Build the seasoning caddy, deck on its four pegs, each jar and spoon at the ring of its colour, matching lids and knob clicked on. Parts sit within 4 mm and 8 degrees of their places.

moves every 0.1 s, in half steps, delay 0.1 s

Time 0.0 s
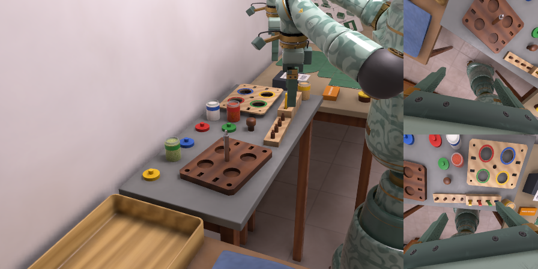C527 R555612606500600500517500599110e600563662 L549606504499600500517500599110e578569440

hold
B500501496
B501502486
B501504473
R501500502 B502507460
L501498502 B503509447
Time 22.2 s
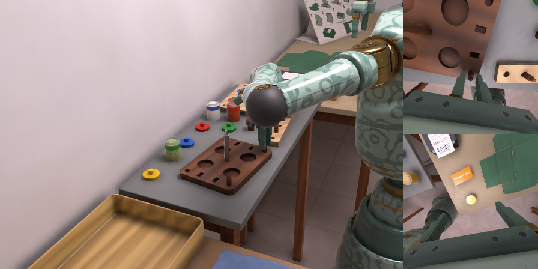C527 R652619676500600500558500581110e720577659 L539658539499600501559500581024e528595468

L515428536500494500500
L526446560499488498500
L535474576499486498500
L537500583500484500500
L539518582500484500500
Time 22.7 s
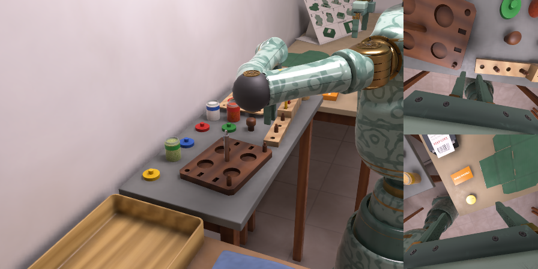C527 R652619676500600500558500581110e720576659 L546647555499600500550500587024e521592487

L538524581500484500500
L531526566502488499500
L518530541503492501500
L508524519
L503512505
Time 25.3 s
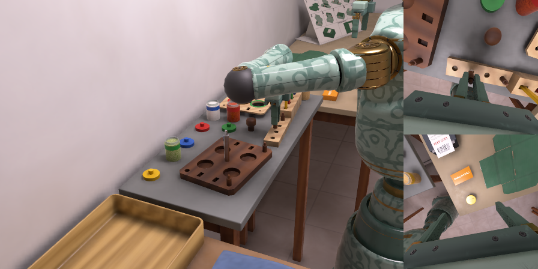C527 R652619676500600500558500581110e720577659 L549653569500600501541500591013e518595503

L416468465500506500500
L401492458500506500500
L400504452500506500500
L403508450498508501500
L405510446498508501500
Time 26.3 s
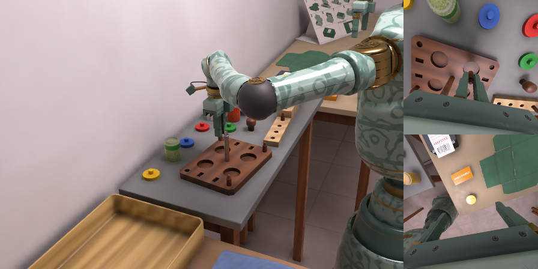C527 R652619676500600500558500581110e720577659 L500653541501600501552499585013e526594473

L422508425499506503500
L426510420498508501500
L430510419500508500500
L443514430500506500500
L463520453499504503500
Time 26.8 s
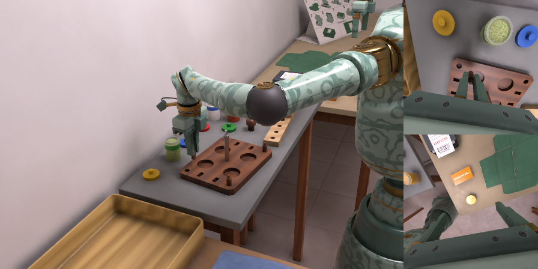C527 R652619676500600500558500581110e720577659 L481656521501600501558499582013e529594467

L481520476
L495510493
hold
hold
hold
L500500500
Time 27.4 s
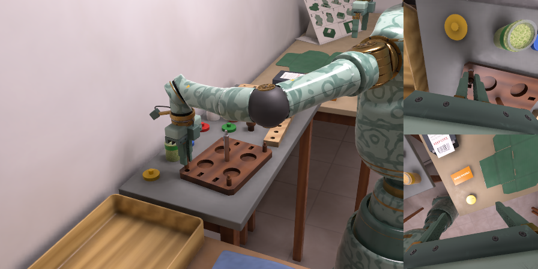C527 R652619676500600500558500581110e720577659 L479659518499600501558500581013e529595466

hold
L500502500
L500506500
L500512500
L502518499
L502520499
L500520500
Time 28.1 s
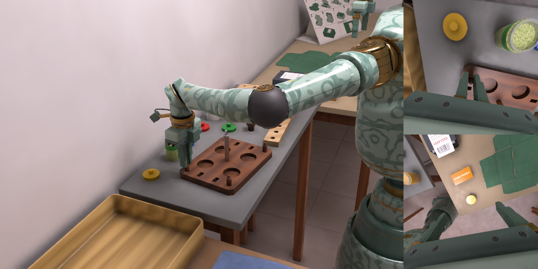C527 R652619676500600500558500581110e720577659 L479662518500600501558500581013e529596467

hold
hold
hold
L502502499500500500511
hold
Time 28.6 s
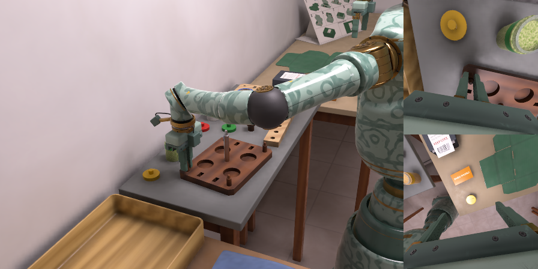C527 R652619676500600500558500581110e720577659 L479664518499600501558500581024e529596467

hold
hold
L500486500
L500462500
L507438507
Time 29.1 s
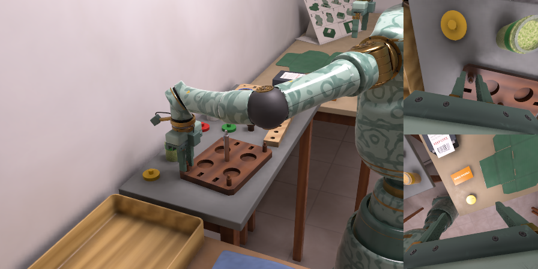C527 R652619676500600500558500581110e720577659 L479661518499600501558500581024e529595467

L518420516
L537422533500498500496
L558444550499496498500
L572470563499494498500
L578492568500494500500
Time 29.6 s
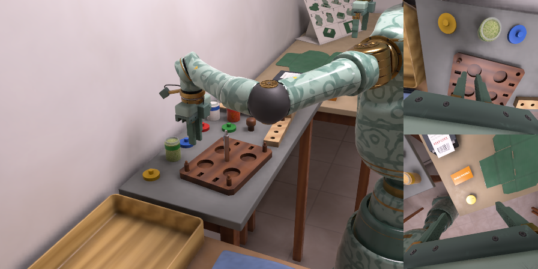C527 R652619676500600500558500581110e720576659 L490645528499600500556500583020e529592466

L580504571502494499500e487498523
L582510570501494497500e485498527
L580510571e479502541
L580512571500496500500e478506546
L579512570502494499500e479506551
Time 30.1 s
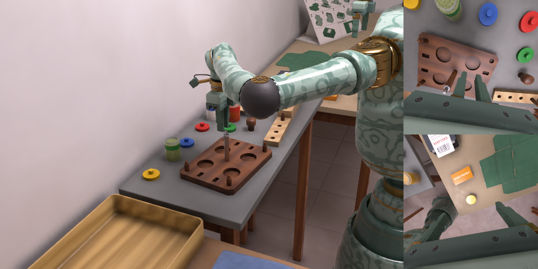C527 R652619676500600500558500581110e720577659 L511647547499600500552500585020e525593475

L581510569502494499500
L581512569502494499500
L579512570502494499500
L579510570500494500500
L581510569500494500500
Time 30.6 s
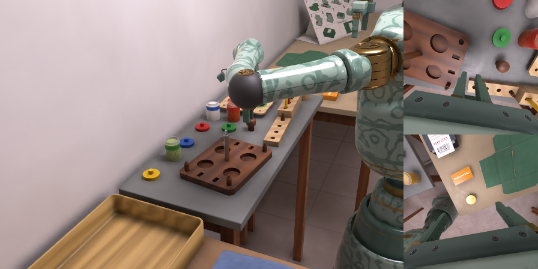C527 R652619676500600500558500581110e720577659 L533650565499600500547500588020e519594494

L581510569502496499500
L579510570502496499500
L578510568502494499500
L578510568502494499500
L569510559502496499500
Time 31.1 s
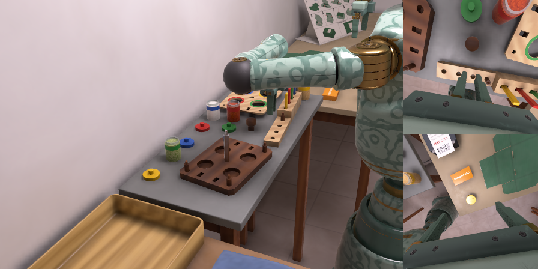C527 R652619676500600500558500581110e720577659 L554653584500600500542500591020e520595520

L552508544500496500500
L532504529
hold
L503498501502500499500
hold
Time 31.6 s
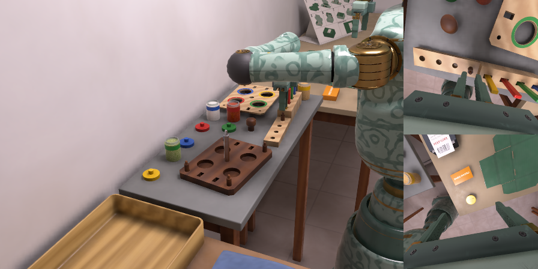C527 R652619676500600500558500581110e720577659 L562655590500600500541500591020e522595530

hold
hold
L500516500
L499534498
L499540498
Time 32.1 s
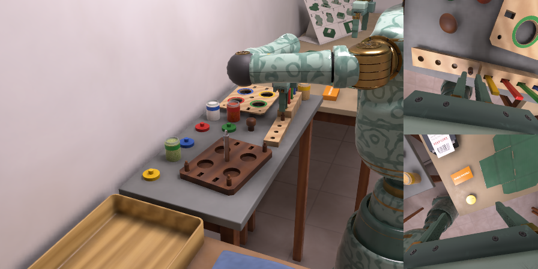C527 R652619676500600500558500581110e720577659 L562658590500600500541500591020e522597530

L500536500e503534498
L502528499
L500520500
hold
hold
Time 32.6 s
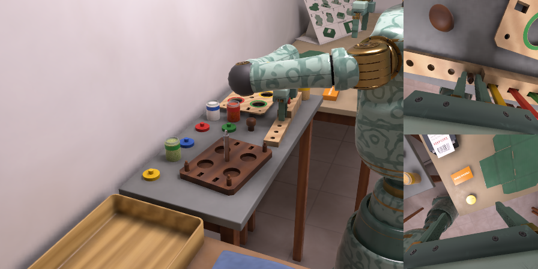C527 R652619676500600500558500581110e720577659 L561665590500600500541500591020e523603529

hold
L502500499500500500488
hold
hold
hold
L501486497
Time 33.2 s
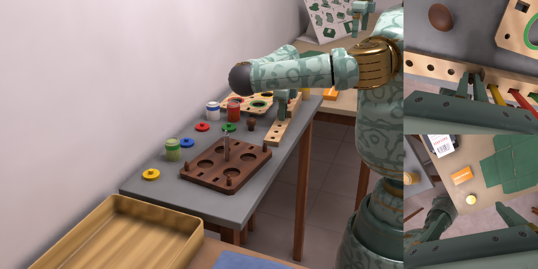C527 R652619676500600500558500581110e720577659 L561665590500600500541500591013e523603529

L501464497
L493438497
L482418491500502500500
L461422478500504500500
L437448461500508500500
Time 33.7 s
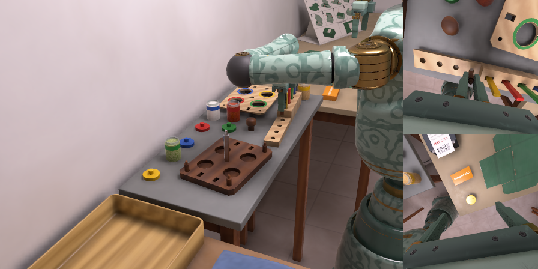C527 R652619676500600500558500581110e720577659 L559651589500600501542499591013e520592525

L420478450500508500500
L414502448498510501500e491516419
L412514449498510501500
L412522449498510501500
L414524448500510500500
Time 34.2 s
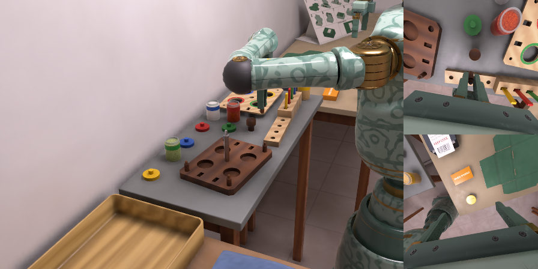C527 R652619676500600500558500581110e720577659 L537648576500600501549499587013e518594504

L414524448500510500500
L414524448498510501500
L413524450499510503500
L427526457501508502500
L454530471
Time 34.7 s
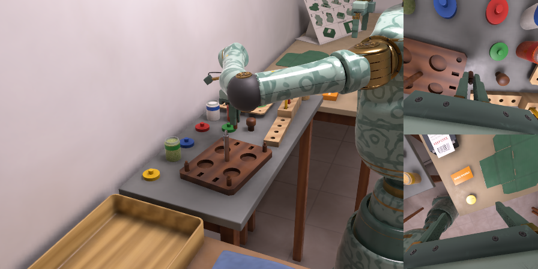C527 R652619676500600500558500581110e720577659 L514655563500600501557499582013e520598490

L478524486498502501500
L492510496
hold
hold
hold
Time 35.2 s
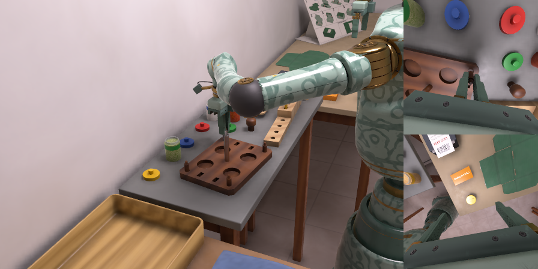C527 R652619676500600500558500581110e720577659 L509659560500600500558500581013e521599489

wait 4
L502502499
L500506500503500501500
L500512500
L500516500
L502520499
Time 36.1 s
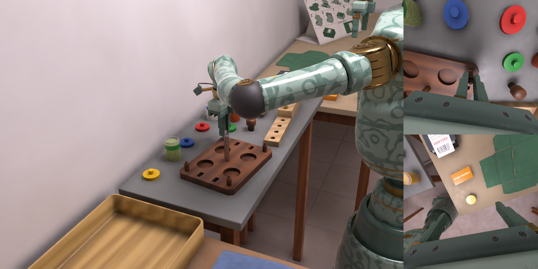C527 R652619676500600500558500581110e720576659 L509661560500600501558499581013e521600488

L502520499
L500512500
hold
hold
L500500500500500500511
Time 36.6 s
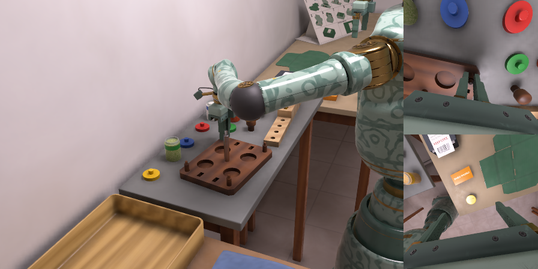C527 R652619676500600500558500581110e720576659 L509664560500600501558499581013e521601489

hold
hold
hold
L502486499
L502462499
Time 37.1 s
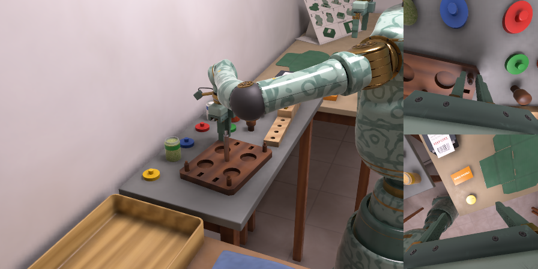C527 R652619676500600500558500581110e720577659 L509663560500600501558499581024e521601489

L506436508
L513416523
L523420545500498500540
L536442567500496500540
L545472583500496500540
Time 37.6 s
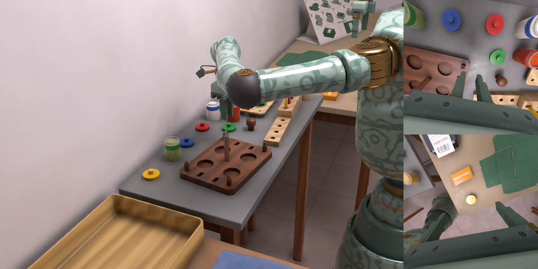C527 R652619676500600500558500581110e720576659 L514645569499600502557499582053e519594496

L549500590500496500513
L550516592500494500500
L550524592500494500500
L550524592
L550526592502496499500
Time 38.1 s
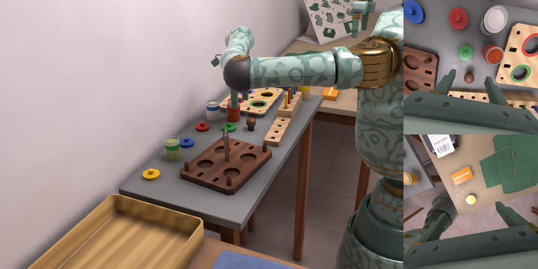C527 R652619676500600500558500581110e720576659 L527648594500600501554500584066e520595521

L550526592502496499500
L550526592501496502500
L549526593501494502500
L547526591
L549526590503496501500
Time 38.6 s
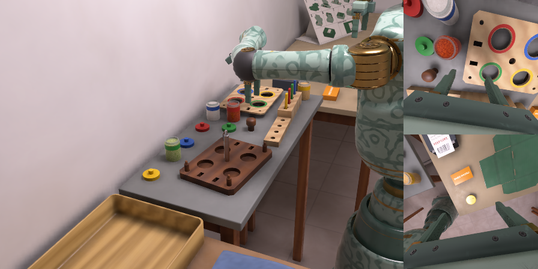C527 R652619676500600500558500581110e720576659 L541655618500600500550500587066e530598547

L549528590503496501500
L542524580503496501500
L533518562
L520510537503498501500
L507504514
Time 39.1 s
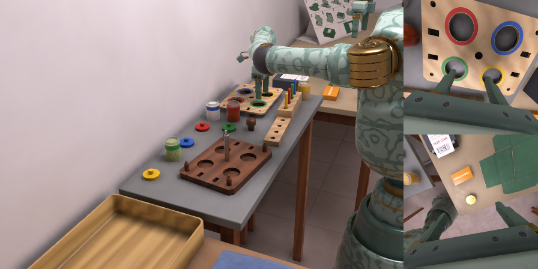C527 R652619677500600500558500581110e720576659 L551661637500600500547500588066e545601564

hold
L500500500
L500500500500500500500
hold
hold
